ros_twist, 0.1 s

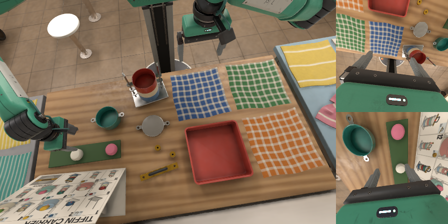R 635 -434 161, 0 0 -100, 100 3 0, 73. L 492 94 379, 0 0 -100, 0 -100 0, 110. Base. Camera 816 -29 763, -36 -1 -93, 14 99 -6

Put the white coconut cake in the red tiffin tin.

right_twist: {linear: {x: 0.072, y: -0.168, z: -0.078}, angular: {x: -0.06, y: -0.06, z: -0.10}}
right_gripper: {position: 0.073}
left_twist: {linear: {x: 0.000, y: 0.000, z: 0.000}, angular: {x: 0.00, y: 0.00, z: 0.00}}
left_gripper: {position: 0.110}
cmd_vel: {linear: {x: 0.000, y: 0.000}, angular: {z: 0.00}}
